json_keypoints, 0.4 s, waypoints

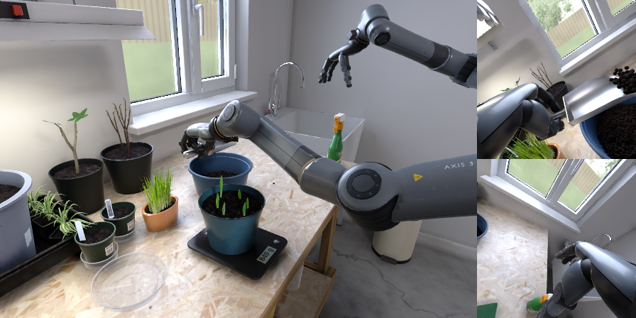R 600 -354 362, 0 0 -100, 91 -42 0, 96, tips 17 -13 122, 29 106 123, 6 107 125, -18 107 121. L 843 117 188, 36 -9 -93, -93 -3 -36, 0, tips 17 -38 123, 24 -56 121, 6 -34 76, -14 -60 120. Camera 304 718 516, 51 -77 -40, -83 -55 0
{"right": {"points": [600.2, -353.4, 482.4, 547.6, -329.1, 362.4, 652.7, -378.1, 362.4], "thumb": [16.9, -12.7, 121.9], "index": [29.1, 106.0, 123.5], "middle": [5.6, 107.0, 124.6], "ring": [-18.0, 106.8, 121.1]}, "left": {"points": [800.3, 128.0, 299.9, 834.1, 116.6, 184.9, 852.7, 117.1, 192.1], "thumb": [17.2, -37.6, 123.1], "index": [24.5, -56.5, 120.7], "middle": [5.6, -33.9, 75.8], "ring": [-13.7, -59.7, 120.2]}}

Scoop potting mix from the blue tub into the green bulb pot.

{"right": {"points": [599.8, -353.2, 482.6, 547.2, -328.9, 362.6, 652.3, -377.9, 362.6]}, "left": {"points": [799.9, 130.0, 301.7, 833.6, 117.6, 186.7, 852.2, 118.2, 193.9], "thumb": [18.6, -43.7, 121.2], "index": [24.0, -52.0, 118.5], "middle": [5.6, -34.7, 78.0], "ring": [-13.9, -57.7, 119.4]}}
